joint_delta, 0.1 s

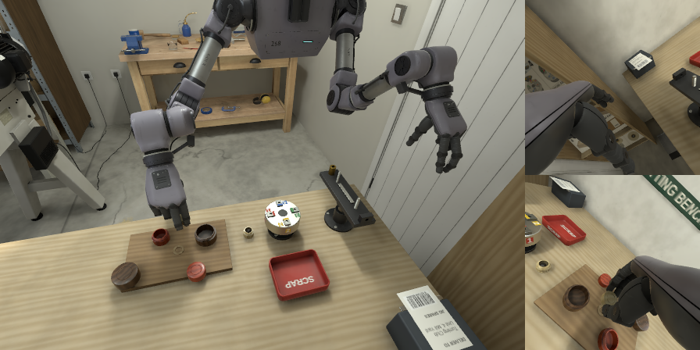R joints 21 34 94 38 -77 -4, 570 -457 113, 0 0 -100, 99 12 0, 21, tips 15 29 124, 22 66 125, 5 65 124, -12 42 56, -28 39 51. L joints 39 -16 95 -16 -97 -1, 618 175 218, 0 0 -100, -100 0 0, 96, tips 15 12 123, 26 -105 124, 5 -106 125, -11 -40 66, -27 -38 60. Torso joints 657. Base. Camera 1016 -390 600, -73 22 -65, 28 96 2

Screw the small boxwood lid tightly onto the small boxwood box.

R510420535430453500485t504528489i499484495m500487495r500499500l500500501 L500500500501500500500t500500500r500500500l500500501 B500500500
